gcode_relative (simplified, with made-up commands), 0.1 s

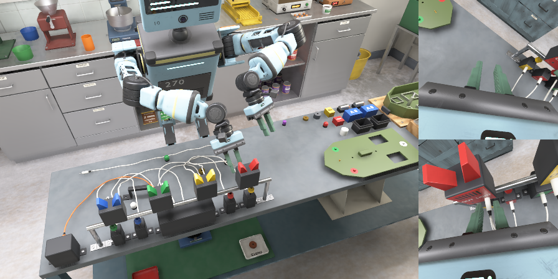R 695 44 170, 62 15 -77, -1 -98 -20, 21. L 585 220 203, 57 26 -78, 42 -91 1, 24. Base. Camera 1312 -229 952, -70 20 -69, 30 95 -3

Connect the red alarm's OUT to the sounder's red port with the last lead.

T1 G91 G1 X-14.1 Y-7.3 Z9.2 A0.0 B0.0 C-1.0 S21.2
T2 G91 G1 X-7.6 Y-3.2 Z-0.8 A-0.1 B0.0 C2.4 S24.3
